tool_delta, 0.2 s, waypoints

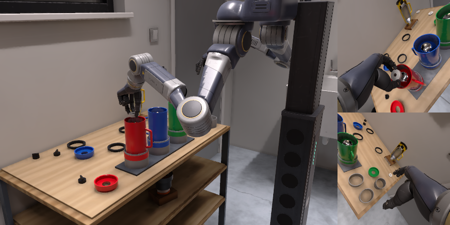R 211 307 1624, 0 100 -1, -99 0 17, 96, tips 15 -8 124, 24 103 125, 6 104 126, -10 40 66, -21 39 59. L -144 370 1139, 0 100 0, 54 0 -84, 31, tips 15 -23 124, 24 -68 125, 6 -69 125, -10 -43 56, -22 -42 51. Base. Camera 615, 0 31 95, 100 1 0

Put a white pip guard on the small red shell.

R487534530499500506477t500514501i500488500m500489500r500500499l500500500 L505499504500500500486t501486497i499506498m500507498r500500500l500500500 B500500500
